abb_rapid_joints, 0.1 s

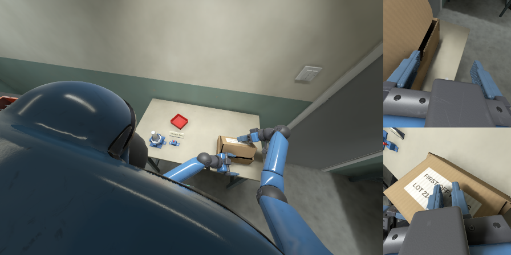R joints -9 29 69 41 -98 -45, 575 5 141, -13 63 -76, 83 -35 -43, 20. L joints -26 -18 112 33 -44 -45, 415 -36 106, 52 -66 -54, -81 -58 -8, 93. Torso joints 776. Base. Camera 88 40 849, 45 31 -84, 57 -82 0
T_ROB_R: MoveAbsJ [-8.6,29.3,69.0,40.7,-98.0,-45.0], vmax, fine, tool0;
T_ROB_R: g_MoveTo 19.6;
T_ROB_L: MoveAbsJ [-25.5,-18.0,111.7,32.5,-44.0,-44.9], vmax, fine, tool0;
T_ROB_L: g_MoveTo 93.1;
Set_torso [776.0];
Set_base [0.0,0.0,0.0];

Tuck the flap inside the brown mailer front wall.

T_ROB_R: MoveAbsJ [-8.6,29.4,68.4,40.6,-98.2,-46.5], vmax, fine, tool0;
T_ROB_R: g_MoveTo 19.7;
T_ROB_L: MoveAbsJ [-25.2,-17.5,109.9,32.1,-41.5,-47.8], vmax, fine, tool0;
T_ROB_L: g_MoveTo 94.0;
Set_base [-0.1,-0.1,0.0];
